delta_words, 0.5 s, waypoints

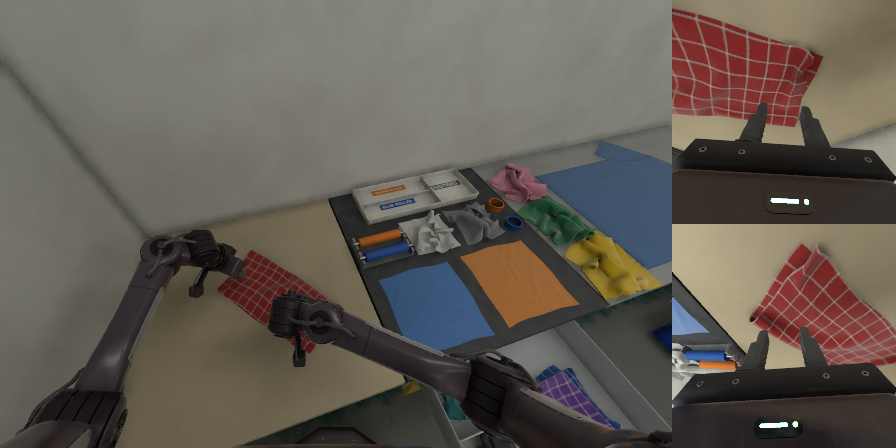R -67 699 304, 11 90 42, -97 19 -14, 39. L -294 699 430, 2 95 31, -93 -10 36, 42. Base. Head 0 49. Camera 1591, 0 75 66, 100 0 0

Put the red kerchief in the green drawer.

R right 14 up 14 away 10 tipaway 7 ccw 31 tipright 15 L right 63 up 15 near 38 tipnear 4 cw 1 tipleft 4 B500500500
